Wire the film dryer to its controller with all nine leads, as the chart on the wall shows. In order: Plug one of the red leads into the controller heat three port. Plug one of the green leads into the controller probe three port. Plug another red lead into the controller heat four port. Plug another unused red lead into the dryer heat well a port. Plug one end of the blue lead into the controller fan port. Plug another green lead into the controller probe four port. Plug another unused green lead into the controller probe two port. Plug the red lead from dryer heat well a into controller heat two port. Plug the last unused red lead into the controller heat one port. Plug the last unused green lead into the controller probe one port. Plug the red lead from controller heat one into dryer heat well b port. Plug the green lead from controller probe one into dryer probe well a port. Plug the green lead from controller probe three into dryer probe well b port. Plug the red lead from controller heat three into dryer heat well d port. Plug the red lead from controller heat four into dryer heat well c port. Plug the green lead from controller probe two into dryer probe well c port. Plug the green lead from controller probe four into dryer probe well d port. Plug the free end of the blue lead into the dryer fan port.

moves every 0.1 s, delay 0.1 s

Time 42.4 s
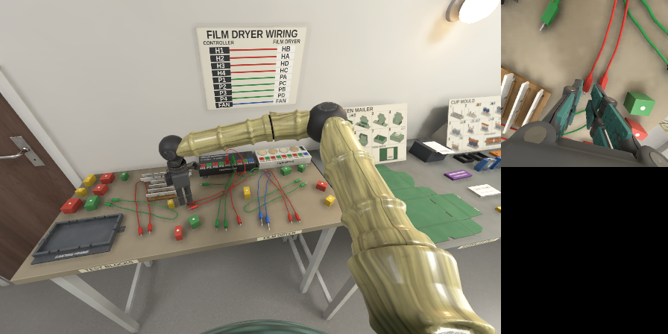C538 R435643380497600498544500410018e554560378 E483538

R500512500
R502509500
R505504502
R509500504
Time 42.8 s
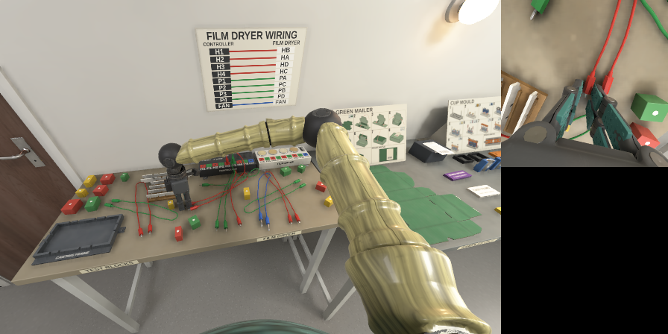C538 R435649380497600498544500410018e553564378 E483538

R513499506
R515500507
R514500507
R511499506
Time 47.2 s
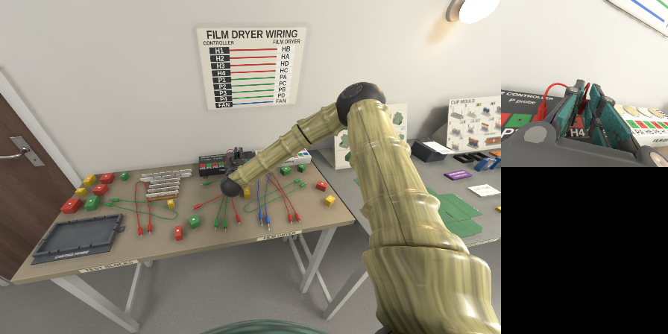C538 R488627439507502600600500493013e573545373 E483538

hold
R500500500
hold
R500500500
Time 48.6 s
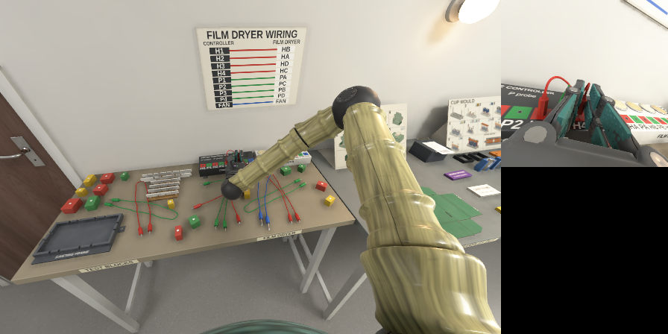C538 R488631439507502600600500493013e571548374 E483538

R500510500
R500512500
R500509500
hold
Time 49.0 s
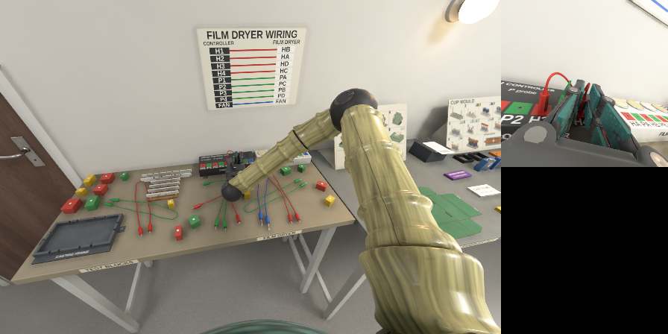C538 R488633440507501600600500493013e570549375 E483538

R500503500
R500499500
R500498500
hold
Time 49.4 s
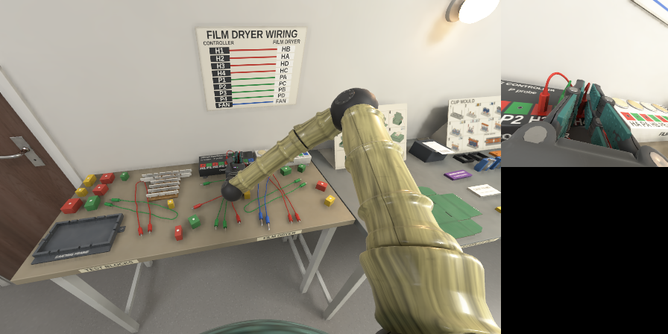C538 R488633439507502600600500493013e571549374 E483538

hold
R500498499501500500510
R500499499501500500505
hold
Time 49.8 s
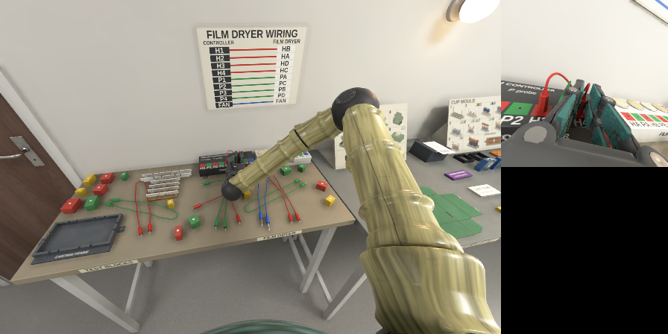C538 R488632439507502600600500493018e571548374 E483538

hold
R499498497
R499492490
R499483482
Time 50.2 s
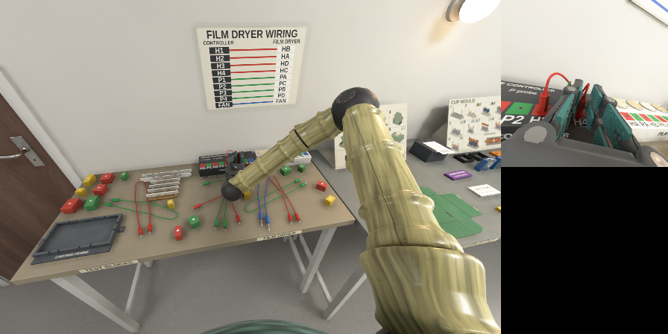C538 R488631437507502600600500493018e571548374 E483538

R498475477499500500500
R498472472495499500500e511475491
R499475466489499501500e517471488
R502480465484499501500e524476487
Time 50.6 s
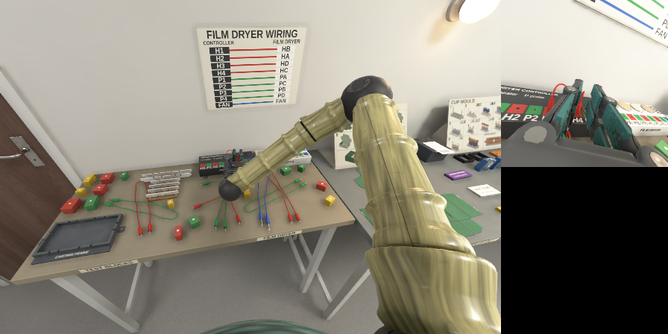C538 R487622427506507600600500494018e574541371 E483538

R506488469482499501500e529482487
R511493474482499501500
R514498476481498500500
R517499477481498500511
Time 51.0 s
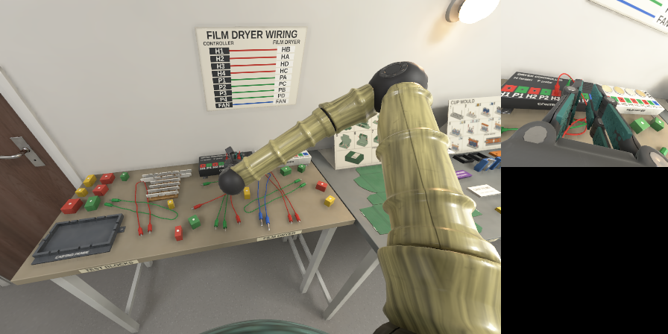C538 R491617413504536593600499496018e590531364 E483538

R519500478481499501500
R520502479481499501500
R520503480481498500500
R521503481481498500500
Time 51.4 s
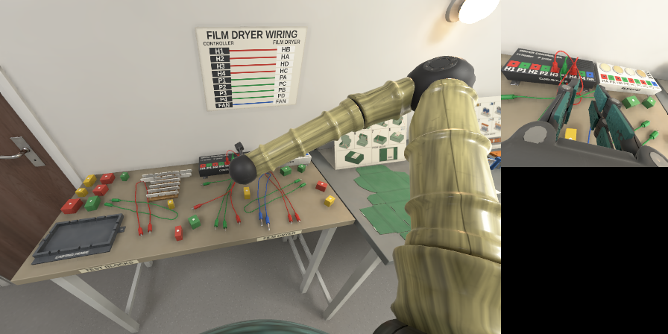C538 R500618403501560580600500499029e606528356 E483538

R521504481481499500500
R521504482481499500500
R522505482480498500500
R523505482480498500500
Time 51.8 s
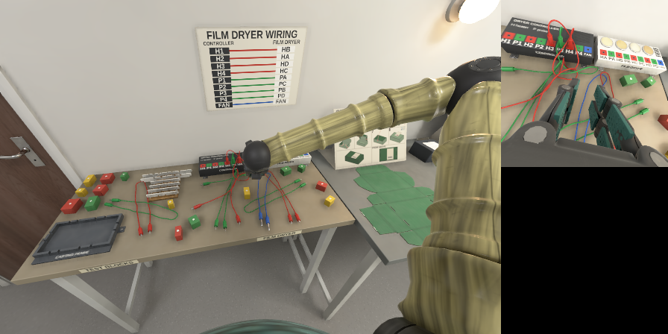C538 R508620396500578563600500501029e616528350 E483538

R522505482481499500500
R521506482481499499500
R521507482481499499500
R522507483481499499500
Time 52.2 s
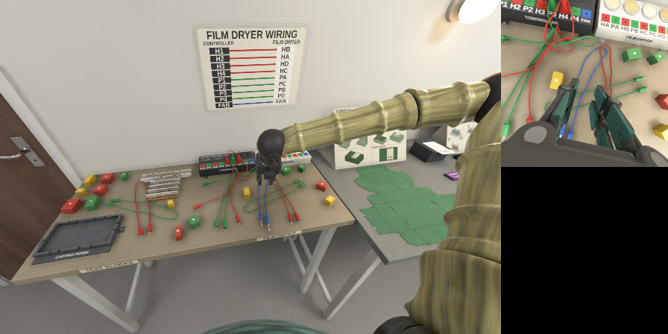C538 R519623387499593536600500504029e631531342 E483538

R522508483481498499500
R522511482481498499500
R523514481480499499500
R524519481483499499500
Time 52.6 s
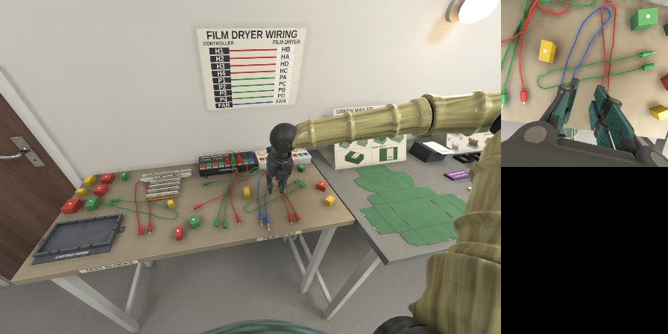C538 R527626380499599513600500506029e636535338 E483538

R523524482488499499500
R519523485493500499500
R513518490
R508513493
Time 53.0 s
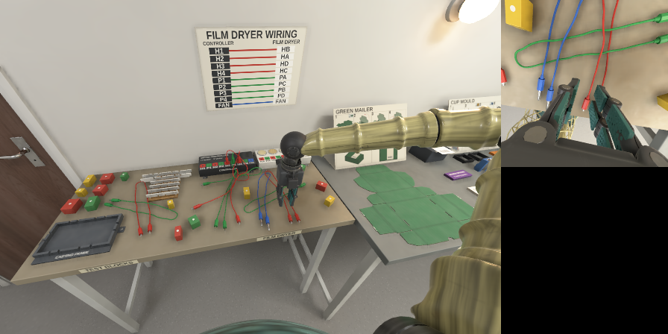C538 R536636373500600497600500507029e643542335 E483538

R505508495
hold
R501501499
hold
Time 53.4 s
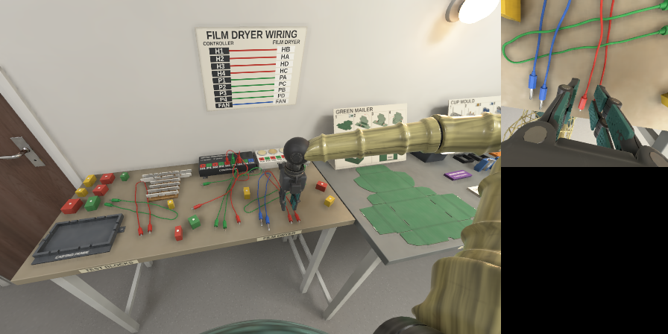C538 R538639372500600497600500507029e645544333 E483538

hold
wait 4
R500504498500500500489
R501509496e502507500
R502513494
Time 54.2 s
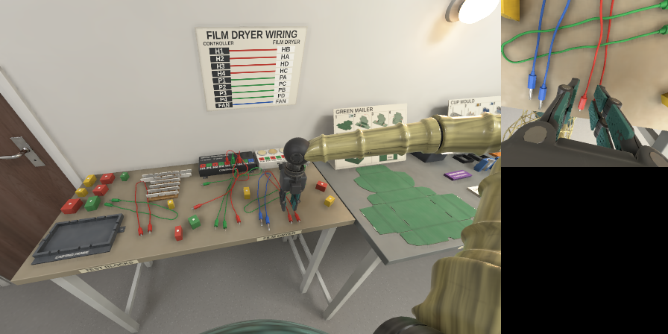C538 R538640371500600497600500507019e645545334 E483538

R503514494499499500500
R502513495
R500511496
R499507497
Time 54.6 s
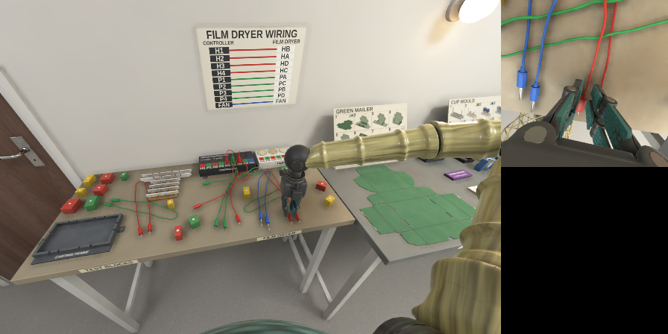C538 R539645369500600496600500508018e646547334 E483538

R499504498
R500502499
hold
hold
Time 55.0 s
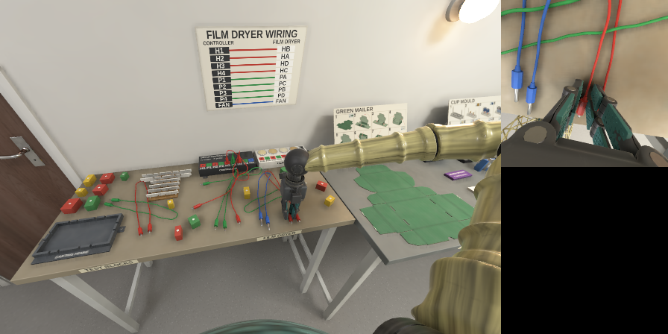C538 R539647368500600496600500508018e645548334 E483538

R499499499500500500482
hold
R500500500
R500500500
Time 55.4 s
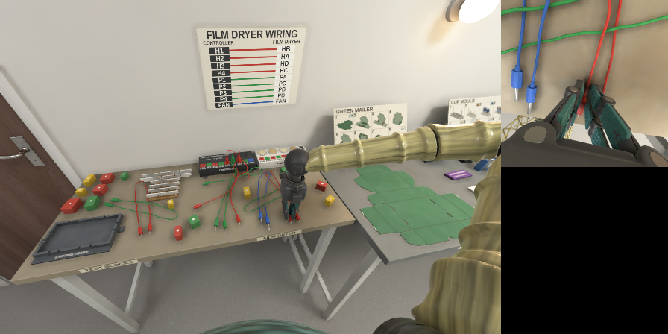C538 R539647368500600496600500508013e646548334 E483538

hold
hold
hold
hold
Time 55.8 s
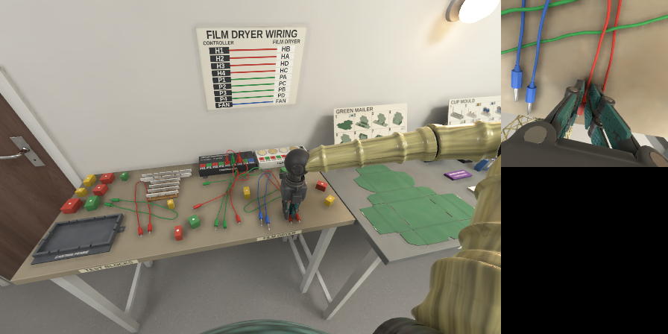C538 R539647368500600496600500508013e646548334 E483538

hold
R499490500
R499479500501500500500
R500468501505500500500
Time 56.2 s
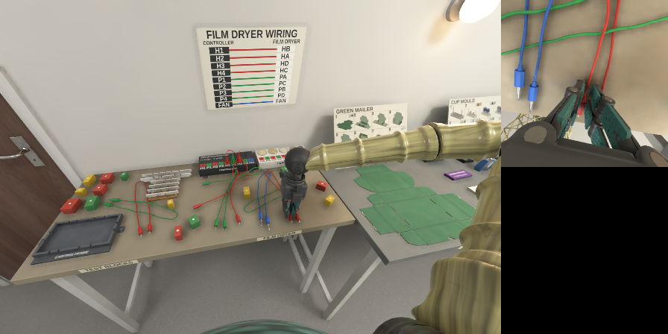C538 R539645368500600496600500508013e646547333 E483538

R500463503510498500500
R500463506514497501500
R499467508517496502500e514503483
R500471510518495502500
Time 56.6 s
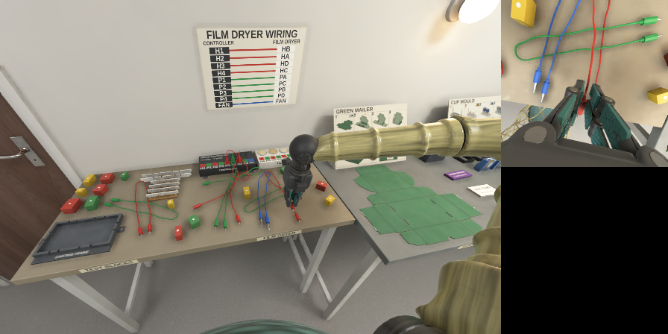C538 R539628371498599516599500512013e652545325 E483538

R501474512518495502500
R500477516519495503500
R500482521519494503500
R500490526518494504500
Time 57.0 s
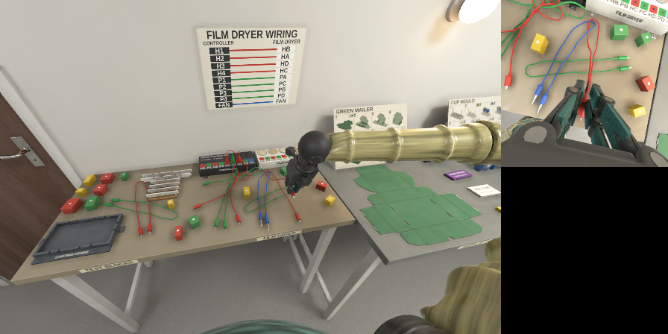C538 R539619377493592539598500519013e657548320 E483538

R498496528518495504500
R495499528519495505500
R492500528519495505500
R491501528519495505500
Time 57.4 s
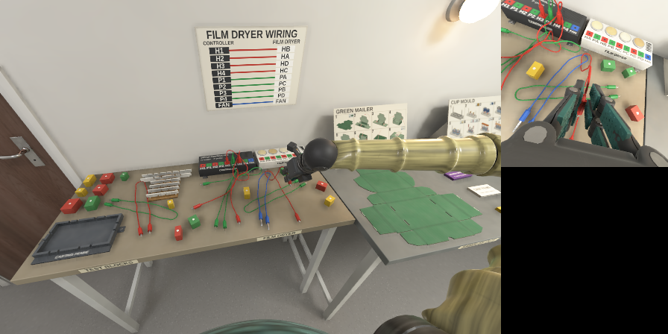C538 R538617389484577561596500526013e660553317 E483538

R490502528519494506500
R490502527518494507500
R490502527518494507500
R489502527518494507500
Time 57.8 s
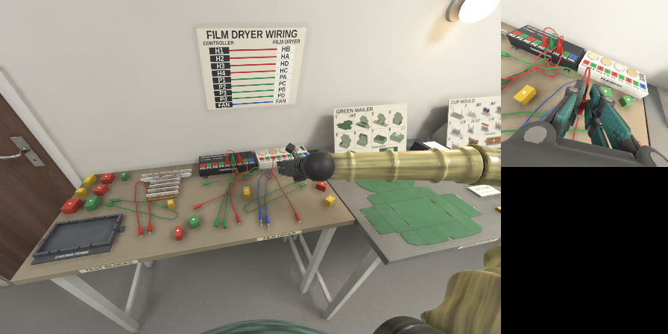C538 R534617401472557578594500534013e661558318 E483538

R488502526518495507500
R488502526518495508500
R488503527517495508500
R488504528517496508500
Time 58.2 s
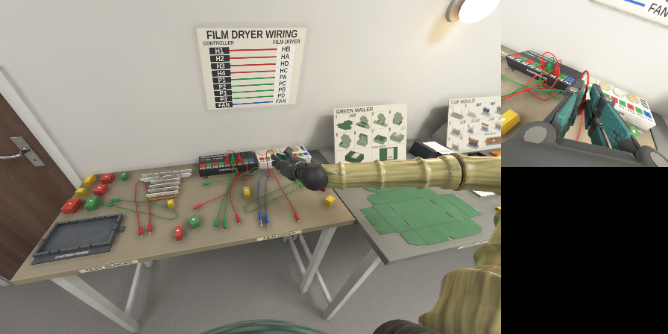C538 R529618413462531587591499540013e659564321 E483538

R487504531517498509500
R484507538515499508500
R482510545511499505500
R484514543
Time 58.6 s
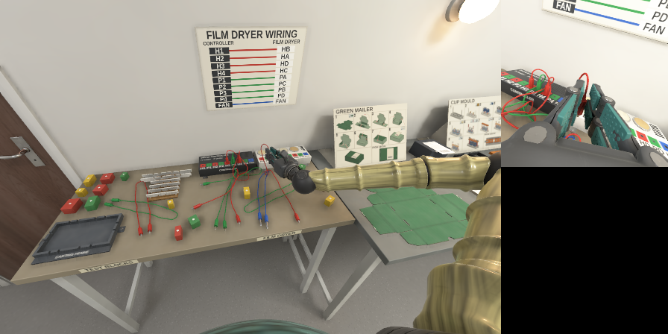C538 R523620428457506590590500543013e652569332 E483538

R488515536502500501500
R493514526
R495513518
R497509511
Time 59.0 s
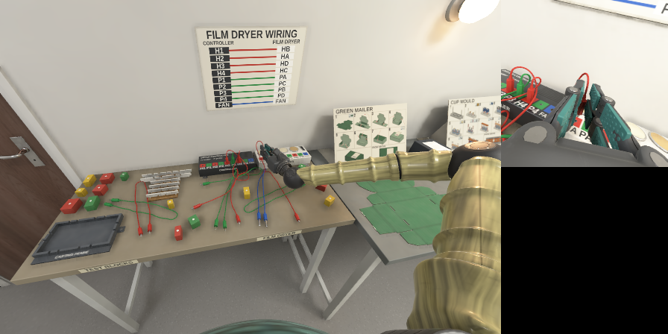C538 R519626443456502590590499544013e641572344 E483538

R498505506
R499502502
R499501500
hold
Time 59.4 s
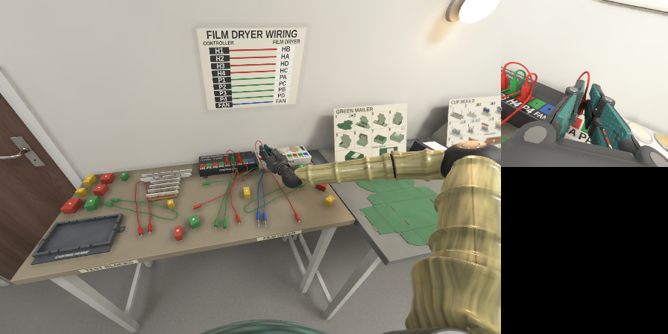C538 R519627445456502590590499544013e640572345 E483538

hold
hold
hold
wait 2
R499503499
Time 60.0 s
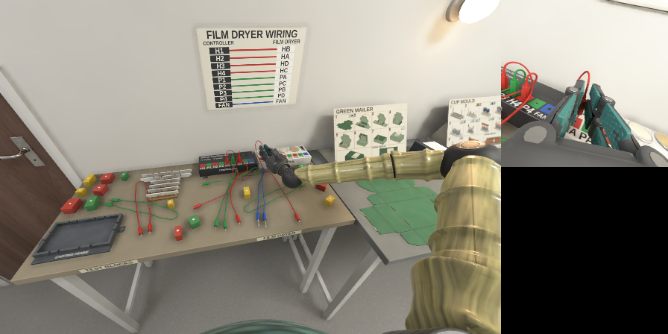C538 R519627445456503590590499544013e640572345 E483538

R498507498
R498508499
R499506500
R499506500
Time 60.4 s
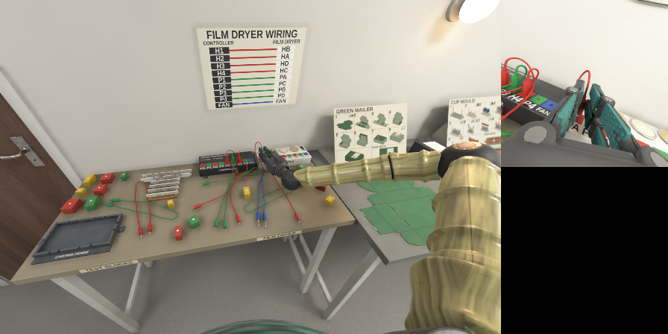C538 R518630445456503590590499544013e639573346 E483538

R500508500
R500509500
R500510500
R500511500
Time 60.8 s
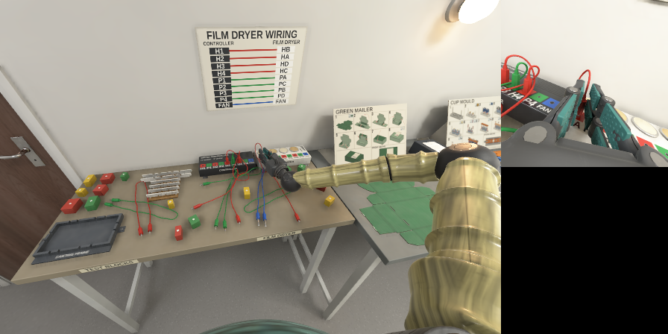C538 R518632445456501590590499544013e638575347 E483538

R500513500
hold
hold
R500504500
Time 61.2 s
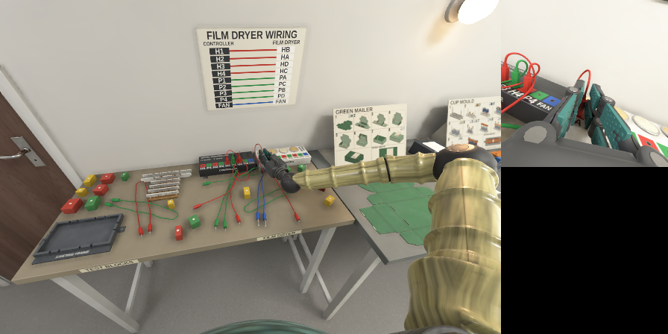C538 R518633445456500590590499544013e638575347 E483538

R500500500
R500499500
hold
hold
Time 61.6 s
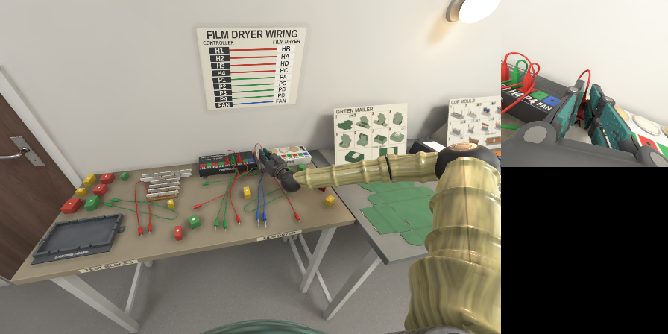C538 R518633445456502590590500544013e638574346 E483538

R500499499500500500510
R500499499500500500505
hold
R499500500
hold
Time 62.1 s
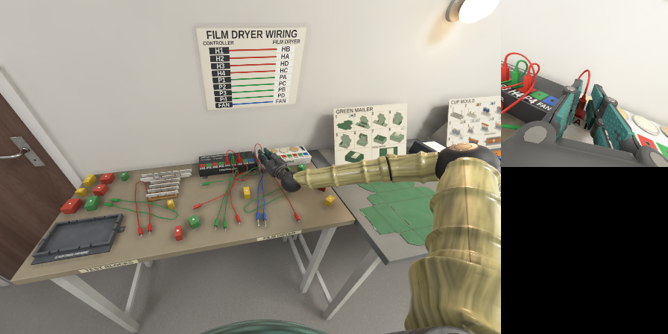C538 R518633445456502590590500544018e638574346 E483538

hold
R501497496
R504492490
R507484484499501499500
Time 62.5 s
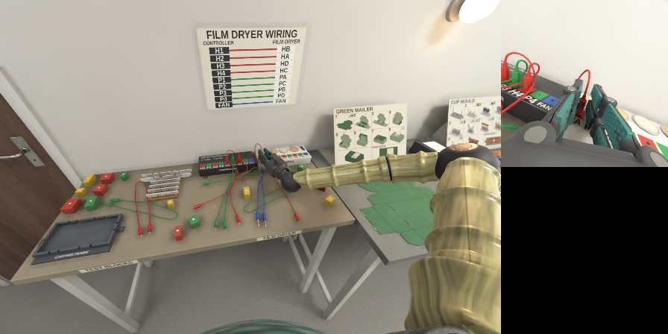C538 R518632444456502590590500544018e639574346 E483538

R510474479498501499500
R511471476494501497500
R513476475489503495500
R510483475485504494500
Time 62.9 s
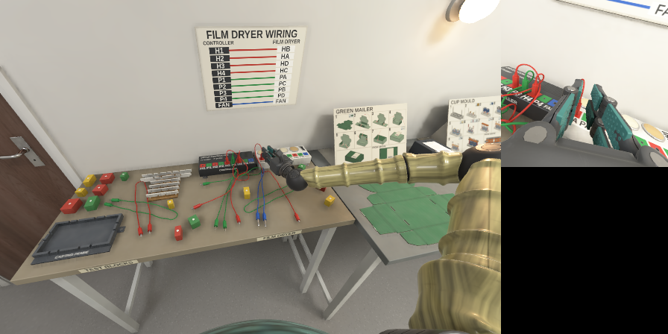C538 R523623436458507590591499542018e646569338 E483538

R507489476483505493500
R503493477483505493500
R500495477483505493500
R498497477483505493511
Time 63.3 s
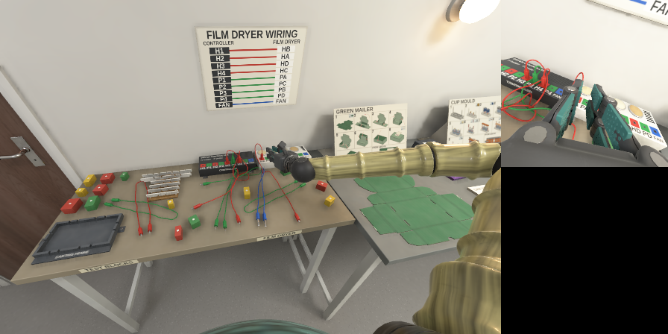C538 R526618425466532588593500536018e651559332 E483538

R496500476482505493500
R494501476482505494500
R492502476482505494500e484473508
R491503477482505494500
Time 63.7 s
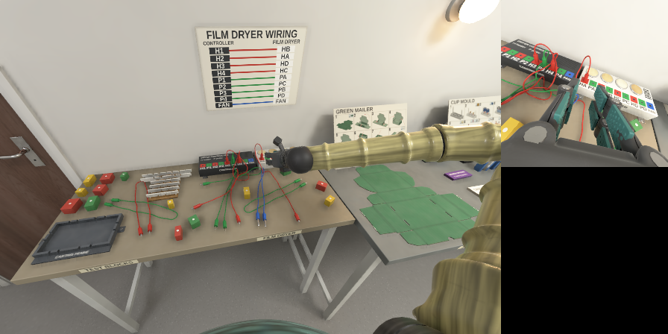C538 R525617415475556579596500530029e647547332 E483538

R491504478482505495500
R490505478482505495500
R489505478481505495500
R489505478481506496500
